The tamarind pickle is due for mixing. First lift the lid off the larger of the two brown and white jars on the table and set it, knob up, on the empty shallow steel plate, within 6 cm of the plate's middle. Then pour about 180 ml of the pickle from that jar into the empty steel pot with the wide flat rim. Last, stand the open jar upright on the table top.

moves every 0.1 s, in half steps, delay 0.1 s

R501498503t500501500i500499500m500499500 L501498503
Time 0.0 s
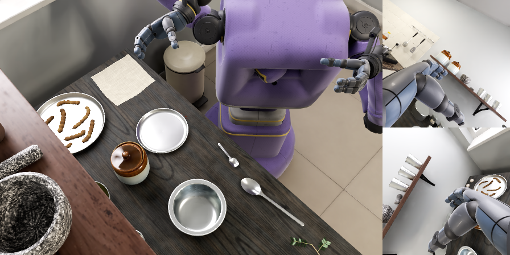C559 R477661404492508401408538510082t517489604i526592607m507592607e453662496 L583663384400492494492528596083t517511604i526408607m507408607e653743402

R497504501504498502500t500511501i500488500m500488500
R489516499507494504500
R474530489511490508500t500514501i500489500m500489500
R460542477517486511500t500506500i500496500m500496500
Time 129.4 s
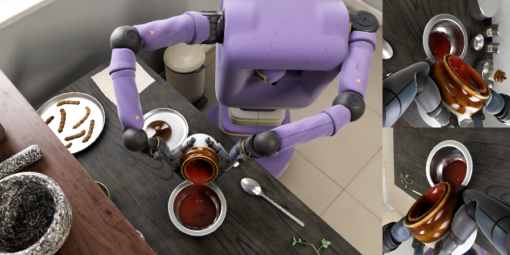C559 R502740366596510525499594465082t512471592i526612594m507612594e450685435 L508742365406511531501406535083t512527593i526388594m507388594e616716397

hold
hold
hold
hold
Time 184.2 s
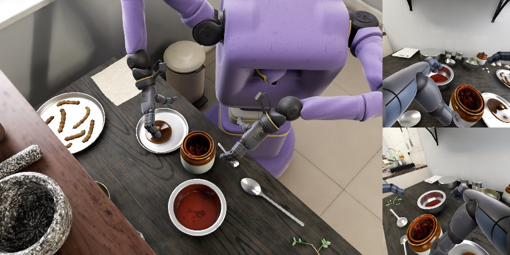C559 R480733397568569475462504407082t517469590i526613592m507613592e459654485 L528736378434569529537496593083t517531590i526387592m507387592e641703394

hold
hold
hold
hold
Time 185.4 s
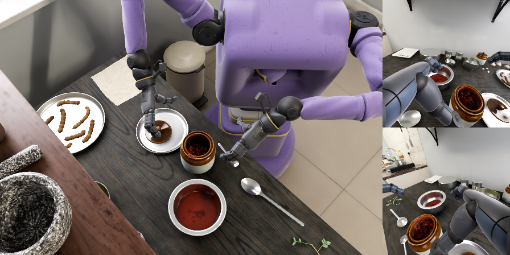C559 R480733397568569475462504407082t517469590i526613592m507613592e459654485 L528736378434569529537496593083t517531590i526387592m507387592e641703394

hold
hold
hold
hold
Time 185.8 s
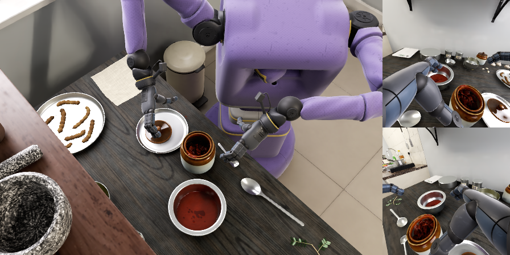C559 R480733397568569475462504407082t517469590i526613592m507613592e459654485 L528736378434569529537496593083t517531590i526387592m507387592e641703394

hold
hold
hold
hold
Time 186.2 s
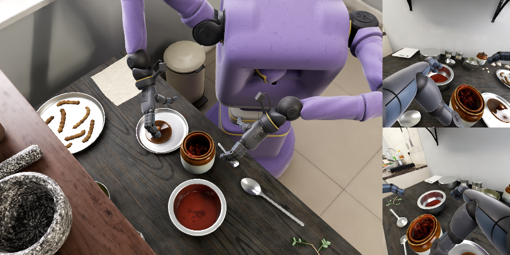C559 R480733397568569475462504407082t517469590i526613592m507613592e459654485 L528736378434569529537496593083t517531590i526387592m507387592e641703394

hold
hold
hold
hold
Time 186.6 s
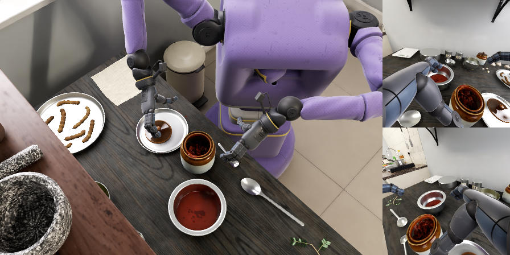C559 R480733397568569475462504407082t517469590i526613592m507613592e459654485 L528736378434569529537496593083t517531590i526387592m507387592e641703394

hold
hold
hold
hold
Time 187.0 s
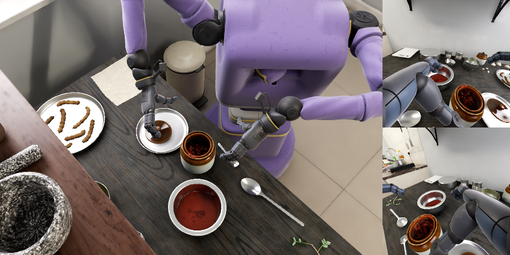C559 R480733397568569475462504407082t517469590i526613592m507613592e459654485 L528736378434569529537496593083t517531590i526387592m507387592e641703394

hold
hold
hold
hold
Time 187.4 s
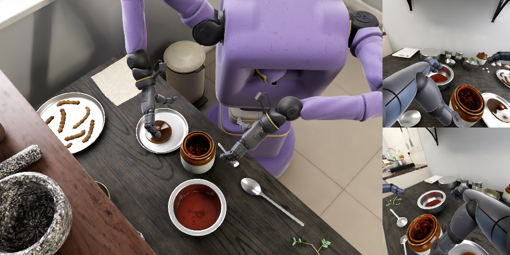C559 R480733397568569475462504407082t517469590i526613592m507613592e459654485 L528736378434569529537496593083t517531590i526387592m507387592e641703394

hold
hold
hold
hold
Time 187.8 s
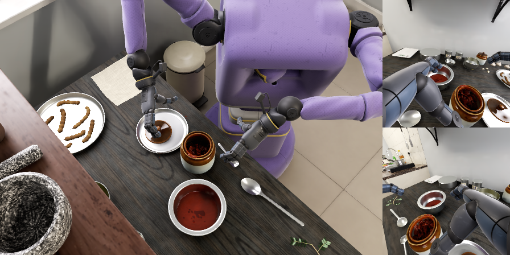C559 R480733397568569475462504407082t517469590i526613592m507613592e459654485 L528736378434569529537496593083t517531590i526387592m507387592e641703394

hold
hold
hold
hold
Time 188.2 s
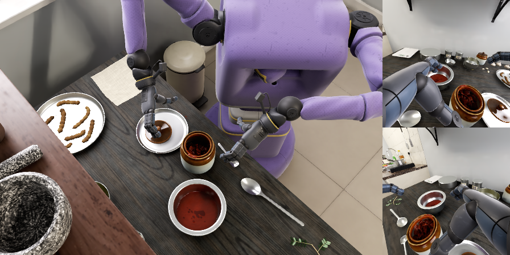C559 R480733397568569475462504407082t517469590i526613592m507613592e459654485 L528736378434569529537496593083t517531590i526387592m507387592e641703394

hold
hold
hold
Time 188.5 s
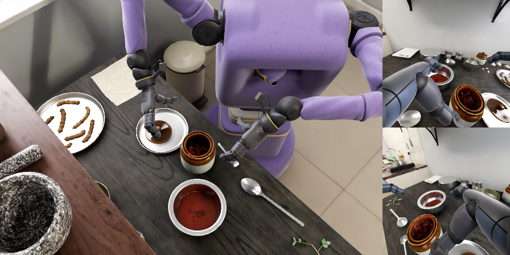C559 R480733397568569475462504407082t517469590i526613592m507613592e459654485 L528736378434569529537496593083t517531590i526387592m507387592e641703394

hold
hold
hold
hold
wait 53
done
